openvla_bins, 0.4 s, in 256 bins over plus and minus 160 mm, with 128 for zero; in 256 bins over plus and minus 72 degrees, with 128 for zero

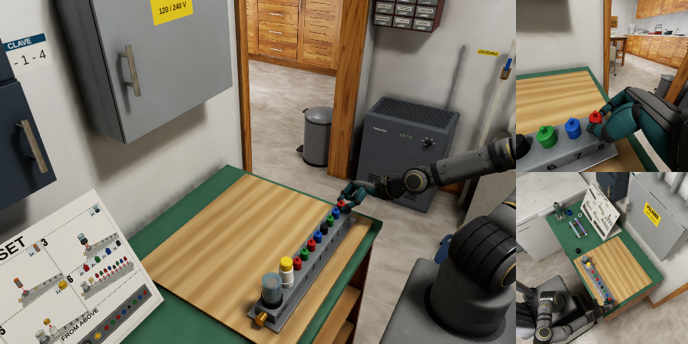R 230 93 1084, -66 72 24, -27 -52 81, 7, tips 17 25 104, 14 50 104, 6 38 52. Base. Camera 1579, -2 -82 -57

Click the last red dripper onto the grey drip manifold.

128 120 123 128 128 128 0 128 128 128 128 128 128 128 128 128 128 128 128
